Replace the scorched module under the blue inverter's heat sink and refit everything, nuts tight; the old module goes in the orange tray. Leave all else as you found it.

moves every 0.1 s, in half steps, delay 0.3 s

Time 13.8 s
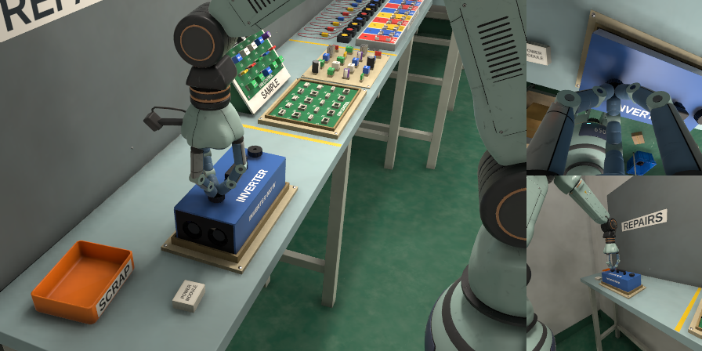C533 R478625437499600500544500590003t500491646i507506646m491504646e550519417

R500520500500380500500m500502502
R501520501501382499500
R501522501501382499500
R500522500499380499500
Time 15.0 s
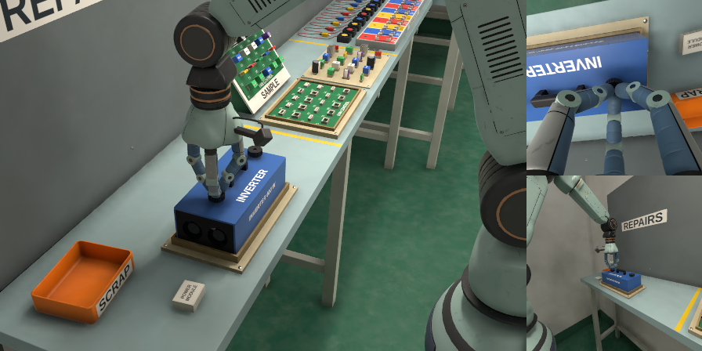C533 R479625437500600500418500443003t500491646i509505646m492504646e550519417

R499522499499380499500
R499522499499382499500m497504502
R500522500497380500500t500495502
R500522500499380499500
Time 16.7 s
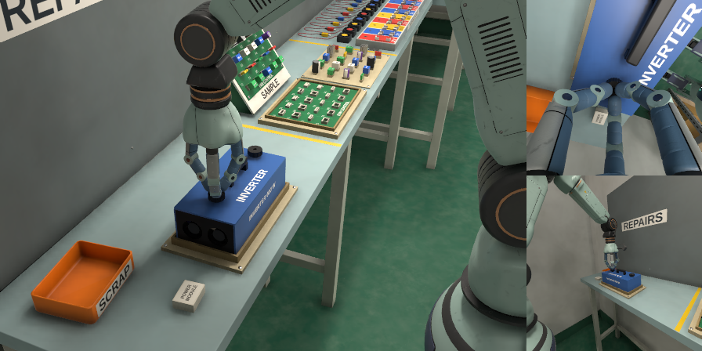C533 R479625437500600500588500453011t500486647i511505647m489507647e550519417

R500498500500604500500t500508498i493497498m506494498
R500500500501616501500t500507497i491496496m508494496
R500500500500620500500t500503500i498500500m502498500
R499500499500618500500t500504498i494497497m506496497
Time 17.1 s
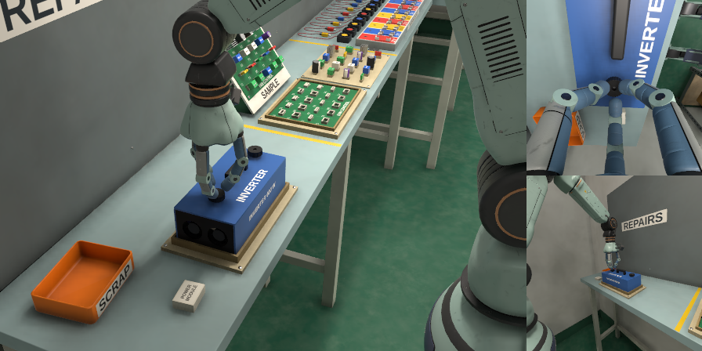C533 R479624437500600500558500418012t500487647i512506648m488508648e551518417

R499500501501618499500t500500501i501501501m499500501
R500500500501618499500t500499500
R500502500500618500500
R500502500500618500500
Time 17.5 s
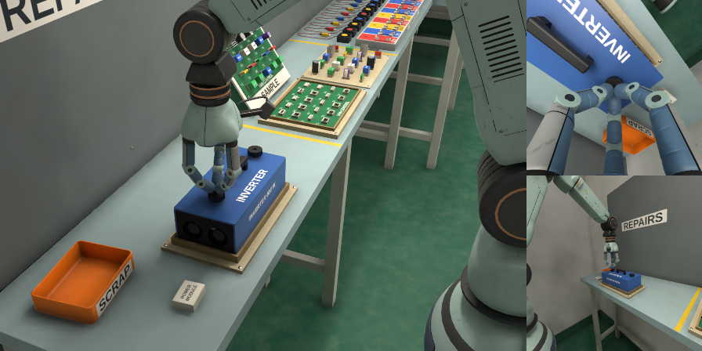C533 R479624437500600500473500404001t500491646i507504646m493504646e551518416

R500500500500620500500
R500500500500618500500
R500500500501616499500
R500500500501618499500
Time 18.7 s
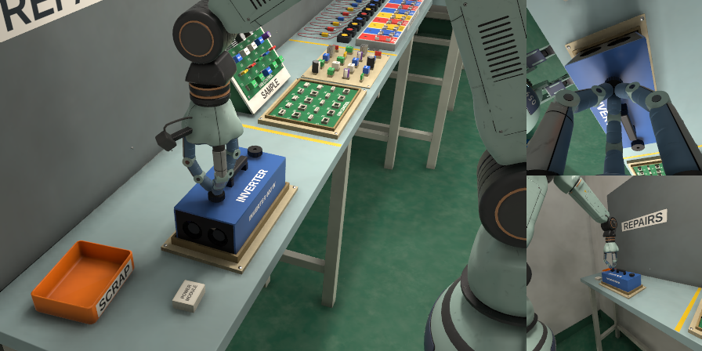C533 R478624437500600500479500598004t500490646i508505647m491505647e551518417

R500502500501618501500
R500502500501618501500
R500500500500616500500
R500506500500602500500
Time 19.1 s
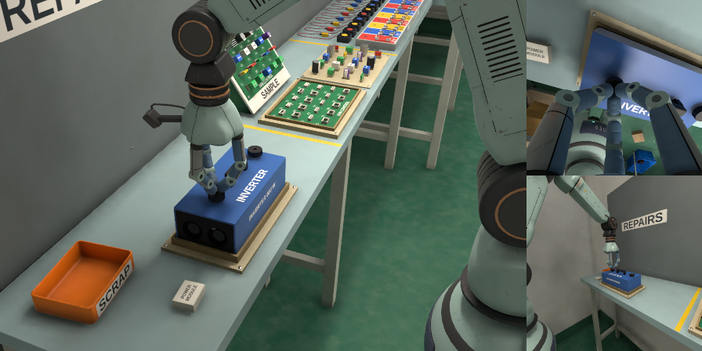C533 R478624437500600500564500577004t500490646i508505647m491505647e551518417

R500514500501578499500
R500516500501526499500
R500520500500466500500
R500522500499420499500
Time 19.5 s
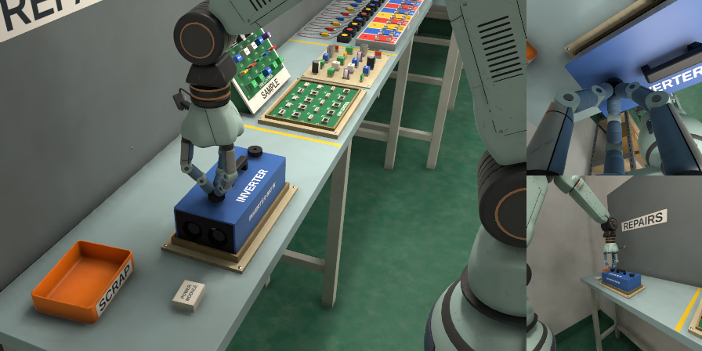C533 R479625437500600500600500508004t500490646i508505647m491505647e551518417

R500520500499394499500t500500501i501501501
R500520500499382499500t500499501
R500520500500378500500t500503499i496497498m505498498
R500520500500378500500t500507496i491494494m510495494
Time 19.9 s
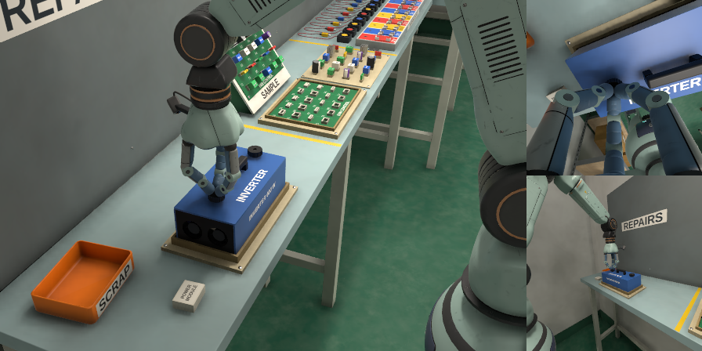C533 R478625438500600500592500538003t500490646i508505646m491505646e550519417

R500520500499380499500t500508496i489493493m512494493
R501518501500380497500t500507496i490493493m511494493
R503518503501380499500t500509496i488492492m513493492
R503518503500378500500
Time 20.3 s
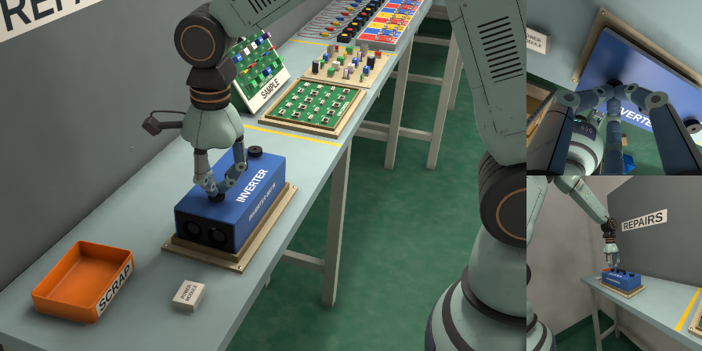C533 R478625437499600500529500596000t500492645i505504645m493503645e550519417

R503516503499378499500t500509496
R502516504500378497500i488492492
R500518503501380499500
R500518503500380500500
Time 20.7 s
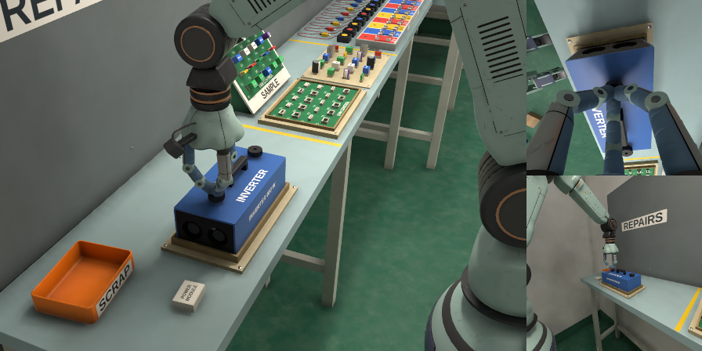C533 R478625437499600500444500583000t500493644i505503644m493503644e550519417

R499516504500378500500
R499516504500378500500
R497516503500378500500
R497516503500380500500
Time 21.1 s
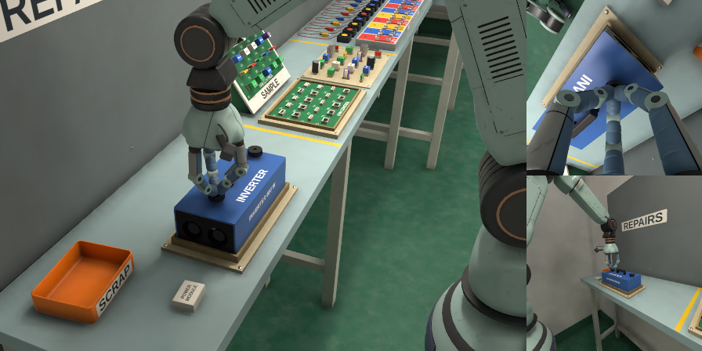C533 R479625437500600500400500509000t500493644i505503644m493503644e550519417

R497518503500380500500
R496518502500378500500
R496516502500378500500
R496516502497378500500
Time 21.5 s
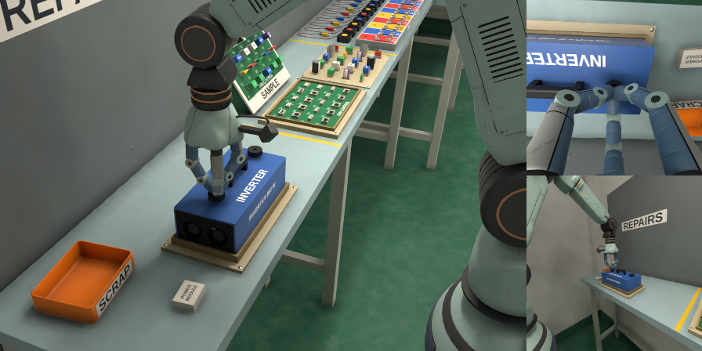C533 R479625437500600500430500428000t500493644i505503644m493503644e550519417

R496516499497378500500
R496516499500378500500
R497518497500382500500
R497518497499396499500m513493492
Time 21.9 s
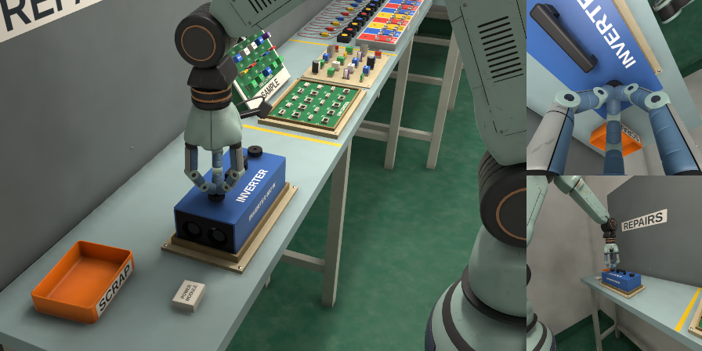C533 R479625438500600500512500401000t500493644i505503644m493503644e550519417

R497516497499416499500
R500516497499448499500
R500518497499478499500
hold
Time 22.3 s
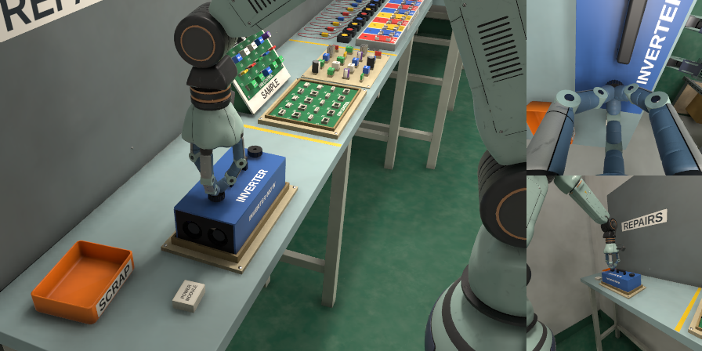C533 R479625438500600501580501439000t500493644i505504644m494503644e550519417

hold
R500504497499498499500t500507496i489493493m512494493
R500492497499502499500t500503499i495496497m507497497
R500490497500528500500t500496501i503501500m499502500
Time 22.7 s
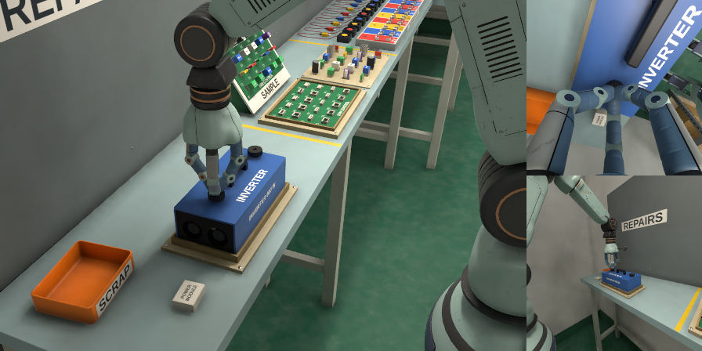C533 R479625438500600501588501452000t500493644i505504644m493503644e550519417

R500492500500558500500t500496502i503501502m498502502
R500498500500586500500t500501500i498498499m503499499
R500500500500606500500t500498501i502501501m498502501
R500500500500616500500t500504498i495498497m505498497
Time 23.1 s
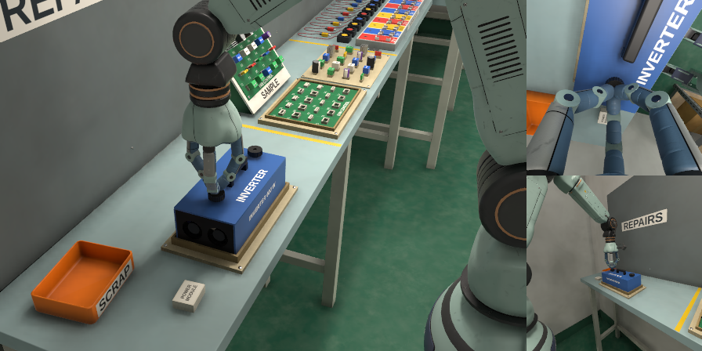C533 R479624437500600500580500440001t500491645i507504645m493504645e551518416

R500500500500618500500t500499501i501501501m499501501
R500500500501618499500t500504499i495498498m505497498
R500500500501620499500t500507496i490494494m510494494
R500500500500618500500t500499501i501501501m499501501
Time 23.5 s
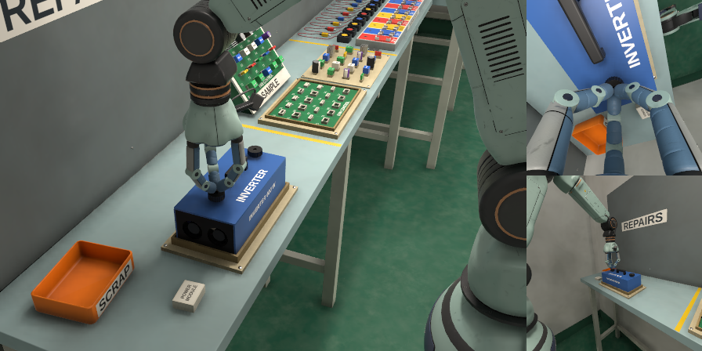C533 R479624437500600500513500401001t500491645i507504645m493504645e551518417

R500500500500616500500
R500500500500618500500
R500500500501618499500
R500500500501618499500
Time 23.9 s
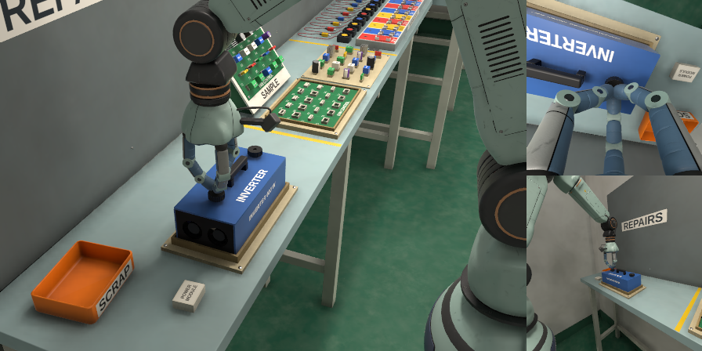C533 R479624437500600500431500427001t500491646i507504646m493504645e551518416

R500500500501618501500i501500500
R500500500501618501500
R500500500500620500500
R499500499500618500500
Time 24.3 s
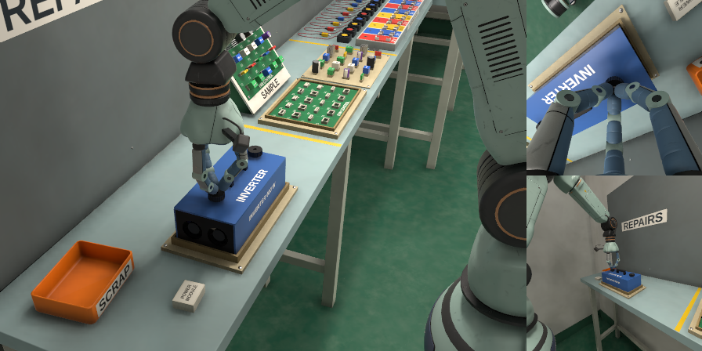C533 R479624437500600500400500507004t500490647i508505646m492505646e551518417

R500500500500618500500
R500500500500618500500
R500500500500618500500
R500500500501618499500
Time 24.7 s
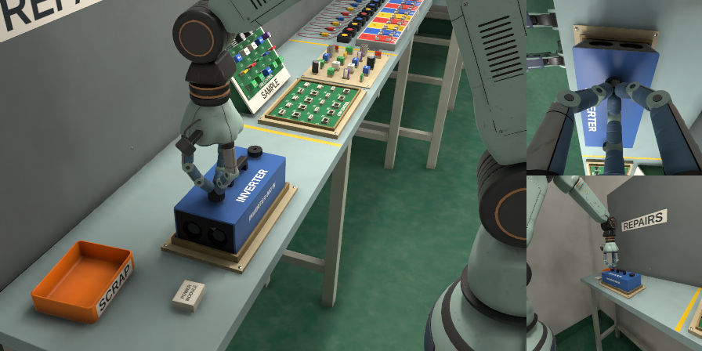C533 R478624437500600500443500583004t500489647i509505646m492505646e551518416

R500500500501618499500
R500500500501618501500
R500502500501618501500
R500500500500618500500
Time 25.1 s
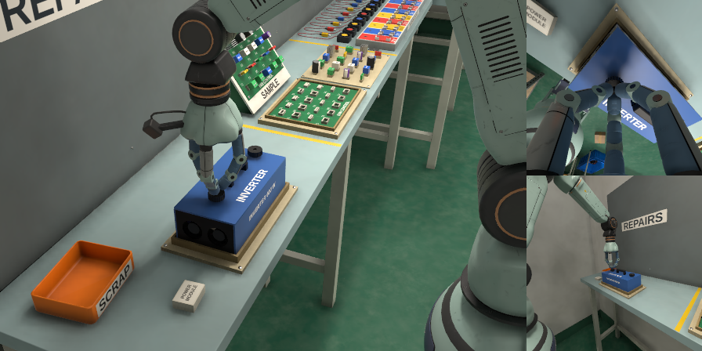C533 R479624437501600500528500596004t500489647i509505646m492505646e551518417

R500502500501616499500
R500508500501598499500
R500514500500572500500
R500516500500514500500
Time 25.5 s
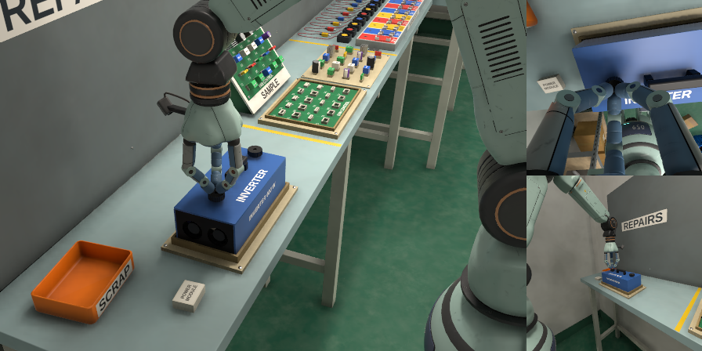C533 R479624437500600500592500539004t500489647i509505646m492505646e551518417

R501520501500454500500
R501522501500412500500
R501520501500390497500m500500501
R501520501500380497500i501500501
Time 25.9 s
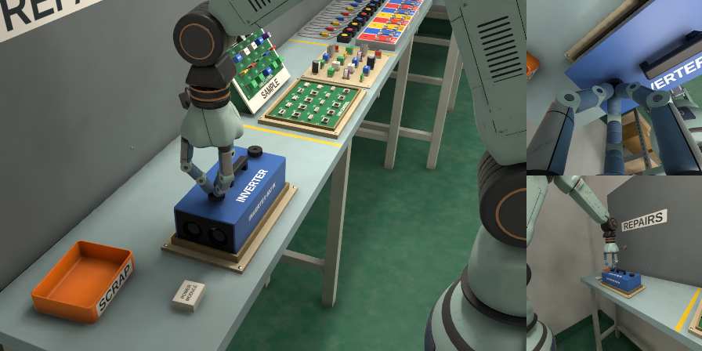C533 R478625437499600500600501508003t500491646i508505646m492505646e550519417

R501520501500380497500
R501520501500380500500m500501501
R501520501500378500500
R500520503500378497500
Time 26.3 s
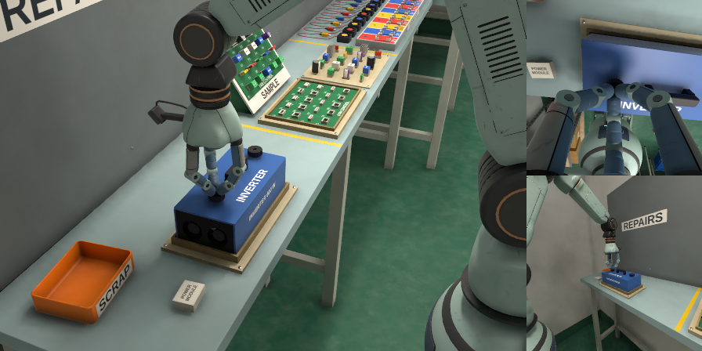C533 R478625437499600500564501577003t500491646i508505646m491504646e550519417

R500520503500378497500i502500502
R500520503500380500500t500499502m500502502
R500520503500378500500
R499522501501378499500i503501502
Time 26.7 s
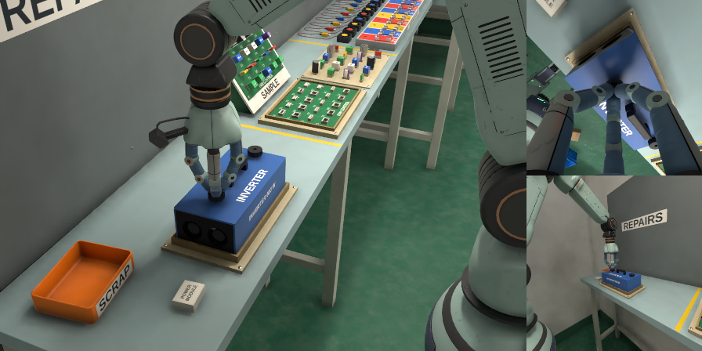C533 R479625437500600500481500598003t500490646i508505646m491504646e550519417

R499522501501380499500m500503501
R499522501499380499500
R499522501499378499500t500498501
R499522501500378500500i504501501m500503501
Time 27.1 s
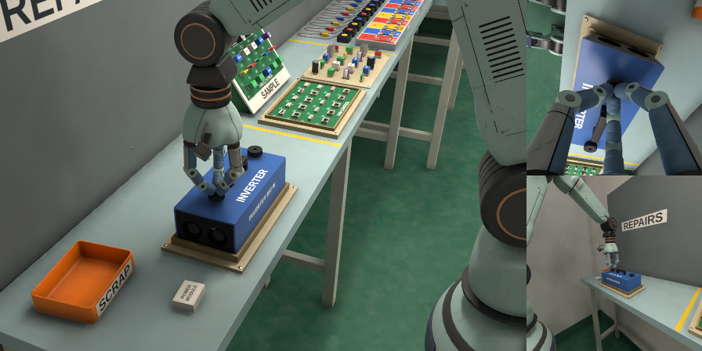C533 R479625437500600500412500547003t500490647i508504647m491504647e550519417

R497522500500380500500
R497522500499380499500m500504501
R497522500499380499500m499504501
R499522499499380499500i504502502
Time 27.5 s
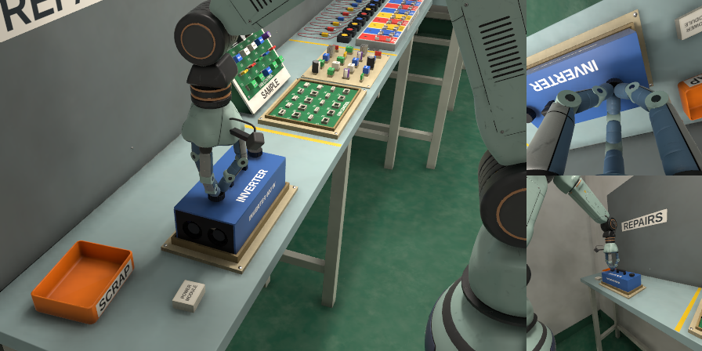C533 R479625437500600500408500461003t500491647i508504646m492504646e550519417

R499522499497378500500
R499522499497378500500t500497502m499504502
R500522497499378499500
R500522497499378499500t500496502m498503502
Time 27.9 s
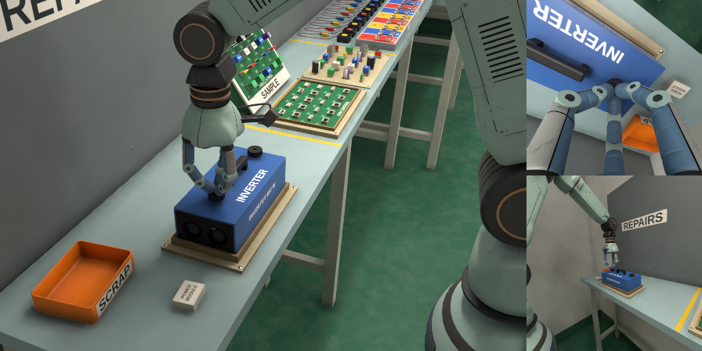C533 R479625438500600500472500404003t500491646i509505646m492505646e550519417

R500522497499382499500
R501522499499400499500
R501522499499422499500
R501522499499454499500t500495502
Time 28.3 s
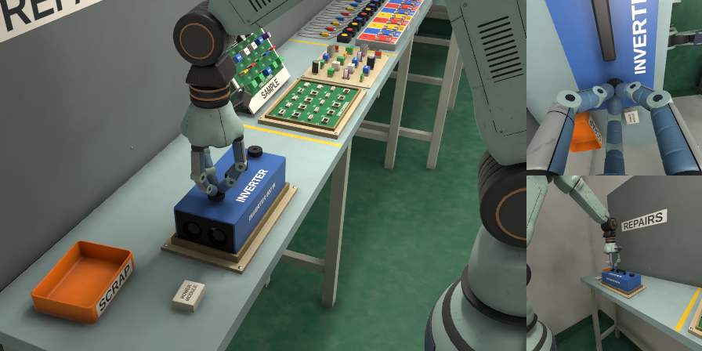C533 R478625438500600500557501418003t500491646i509505646m492505646e550519417

hold
Ri504501503m497504503
hold
R500518500t500491503i508504503m493506503
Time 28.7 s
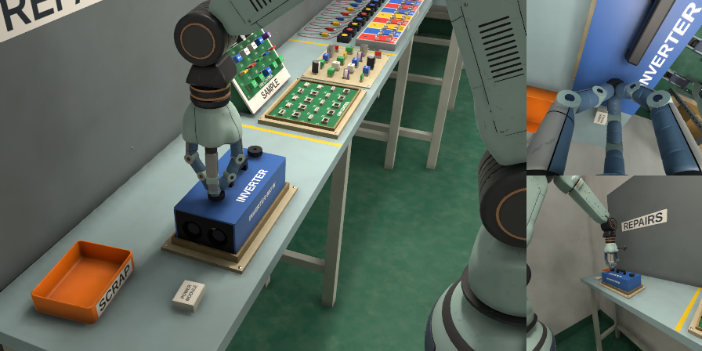C533 R478625437499600500588501452003t500491646i509505646m492505646e550519417

R500508500t500490503m492507503
R500496500500502497500t500489503i509505503m492508503
R500494500500526500500i509505502m492507502
R500496500500558500500t500504499i500501500m499500500
R501498499500586500500t500510496i490495496m508493496
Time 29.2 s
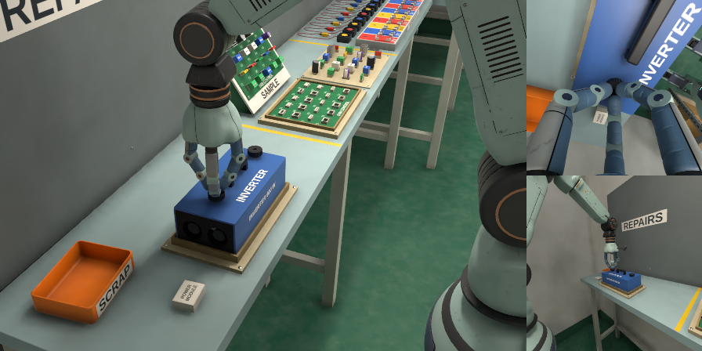C533 R478624437500600500588500452011t500485648i511506647m490507647e551519417

R500500500500606500500t500509498i492496498m507494498
R500500500501616499500t500507497i492496496m507494496
R500500500501618499500t500502500i499499500m501499500
R500500500500618500500t500504498i495497497m505497497
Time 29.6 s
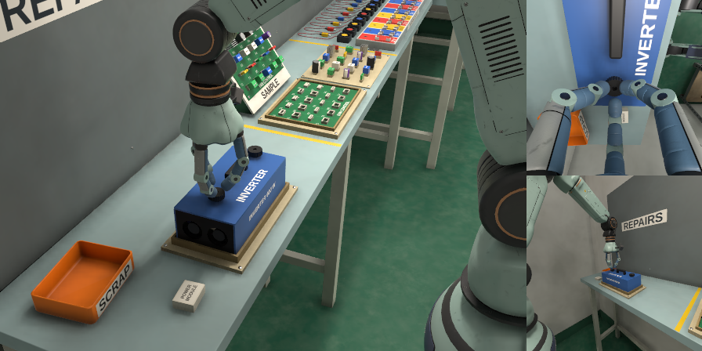C533 R478624437500600500554500416011t500487647i512507647m488508647e551518416

R500500500500618500500t500498501i502501501m498501501
R500500500501618499500t500503499i496497498m504497498
R500500500501618499500t500508496i490494494m510494494
R500500500501618501500t500511494i486492491m514492491
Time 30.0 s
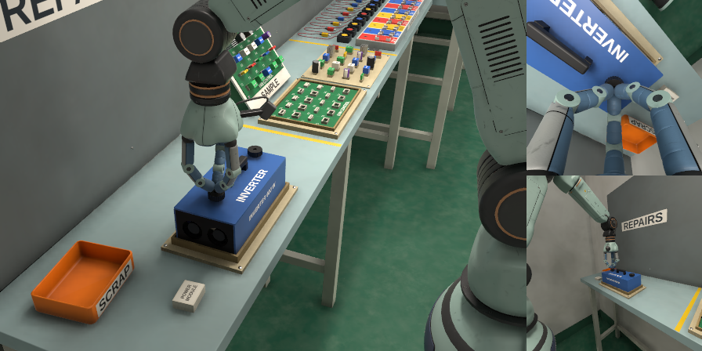C533 R479624437500600500469500405001t500491645i507504645m493504645e551518416

R500500500501618501500t500499500i500501500m500501500
R500500500500618500500t500497501i503502502m497502502
R500500500500618500500
R500500500500618500500t500499501
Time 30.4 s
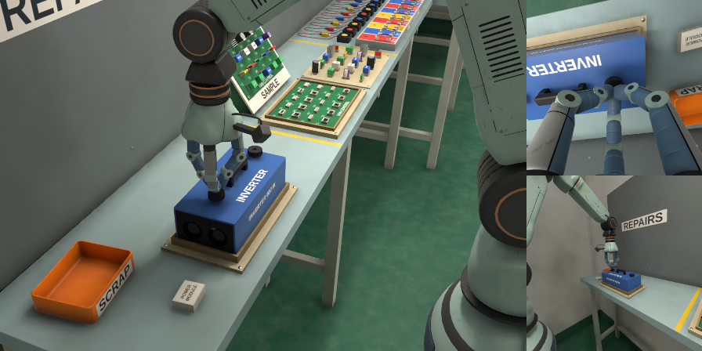C533 R479623437500600500407500464000t500493645i506503644m494503644e551518416

R500500500500618500500
R500500500500618500500
R500500500500620500500
R500500500500618500500
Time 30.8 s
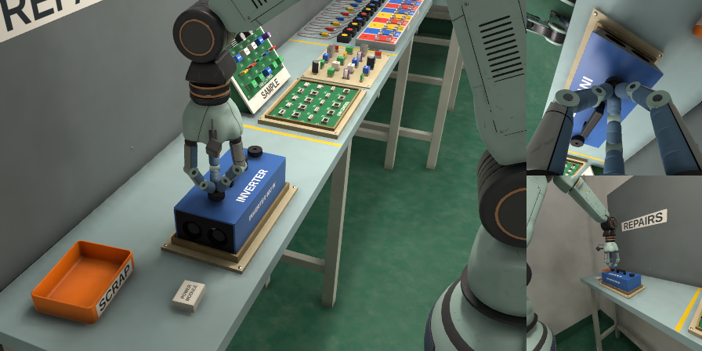C533 R479623437500600500413500550004t500490646i509505646m491505646e551518416

R500500500501618499500
R500502500501618499500
R500502500501618501500
R500500500501618501500
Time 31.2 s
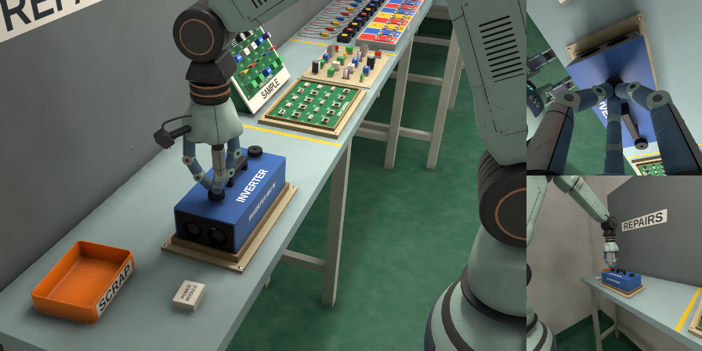C533 R479623437500600500484500599004t500490646i509505646m491505646e551518416

R500498500500618500500
R500500500500618500500
R500502500501614499500
R500508500501600499500
